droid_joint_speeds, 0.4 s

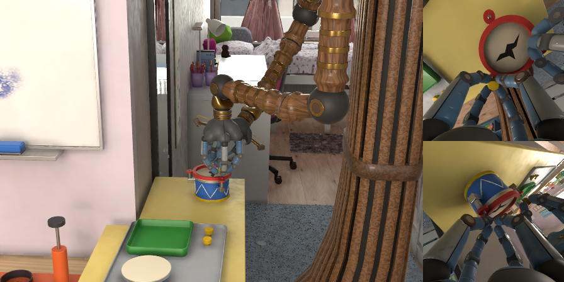R joints -92 -51 26 92 29 10 -1, 418 -140 120, 48 68 -56, 33 45 83, 11, tips 0 -15 179, 16 0 178, 0 15 179, -16 0 178. L joints -33 -6 -9 97 -1 -92 144, 384 -19 128, 0 0 -100, 22 -97 0, 20, tips 0 20 178, 21 0 178, 0 -20 178, -19 0 178. Torso joints 670. Camera 209 1738 829, 11 -94 -32, -99 -12 0

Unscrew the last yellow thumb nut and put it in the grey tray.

[0.00, -0.02, 0.00, 0.03, 0.01, -0.02, 0.01, 0.91, 0.000, 0.000, 0.000, 0.000, 0.000, 0.000, 0.000, 0.000, 0.000, 0.000, 0.000, 0.000, 0.00, -0.01, 0.00, 0.04, 0.00, -0.04, 0.00, 0.97, 0.000, 0.000, 0.000, 0.000, 0.000, 0.000, 0.000, 0.000, 0.000, 0.000, 0.000, 0.000, 0.001]
